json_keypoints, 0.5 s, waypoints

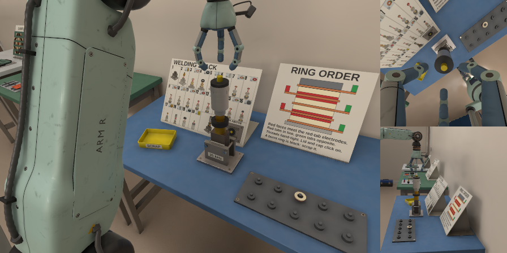R 482 53 364, 0 0 -100, -93 -36 0, 69, tips 0 -42 147, 37 21 147, -37 22 147. Base. Camera -42 -220 559, 66 50 -57, 55 -83 -8
{"arm": {"points": [482.3, 53.3, 483.7, 523.8, 69.0, 363.6, 440.7, 36.7, 363.8], "thumb": [0.0, -42.4, 147.0], "index": [37.0, 21.3, 146.7], "middle": [-36.6, 21.6, 146.7]}, "base": [0.0, 0.0, 0.000]}

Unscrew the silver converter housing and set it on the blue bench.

{"arm": {"points": [482.6, 52.3, 463.8, 514.2, 64.4, 343.8, 451.3, 39.9, 343.8], "thumb": [0.0, -34.9, 145.0], "index": [29.0, 16.8, 144.7], "middle": [-28.0, 16.5, 144.7]}, "base": [0.2, 0.3, 0.000]}
